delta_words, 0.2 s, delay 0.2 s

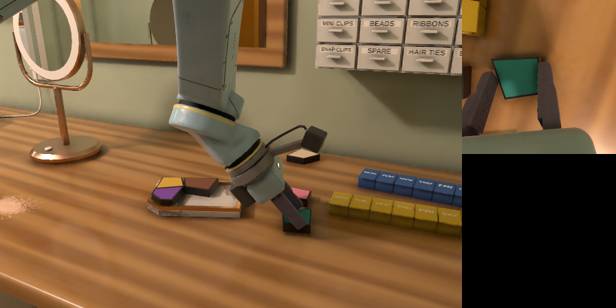R 86 281 522, 62 78 -5, -8 0 -100, 45. Camera 306, -1 33 94, 100 2 0

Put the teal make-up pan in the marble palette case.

R left 25 up 43 away 13 ccw 2 close 2
